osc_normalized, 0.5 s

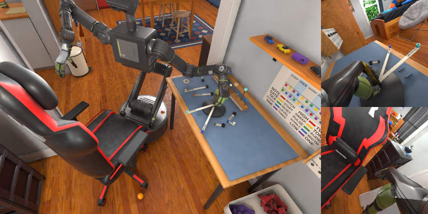R 380 -289 910, 0 0 -100, 100 0 0, 96, tips 15 -12 123, 21 106 124, 4 106 125, -13 107 122, -28 104 102. L 94 654 764, 26 -18 -95, -80 -59 -11, 15, tips 15 -32 124, 23 -62 125, 6 -62 125, -10 -43 56, -22 -41 51. Base. Camera 971 679 1604, -60 -30 -74, -44 90 -1

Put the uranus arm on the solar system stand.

[0.000, 0.000, 0.000, 0.000, 0.000, 0.000, -1.00, 0.000, 0.000, 0.000, 0.000, 0.000, 0.000, 0.000, 0.000, 0.000, 0.000, 0.000, 0.000, 0.000, 0.000, 0.000, 0.000, -0.002, -0.008, 0.000, 0.000, 0.000, 0.99, -0.023, 0.118, 0.052, 0.013, -0.065, 0.027, -0.001, -0.060, 0.030, 0.000, 0.000, 0.000, 0.000, 0.000, 0.000, 0.000, 0.000, 0.000]
